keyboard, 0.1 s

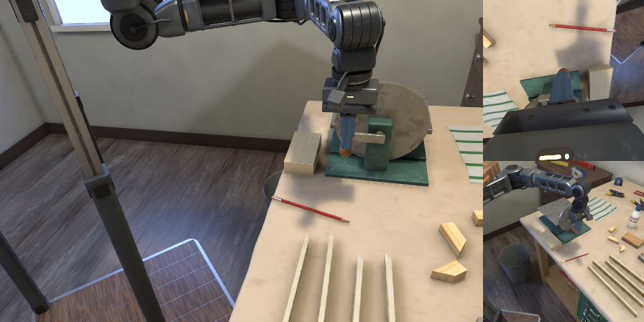R 168 412 632, 0 100 0, -95 0 30, 0. Camera 548, -6 57 82, 99 11 0

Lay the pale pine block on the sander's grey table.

> a3 r4 w3 l1 z40
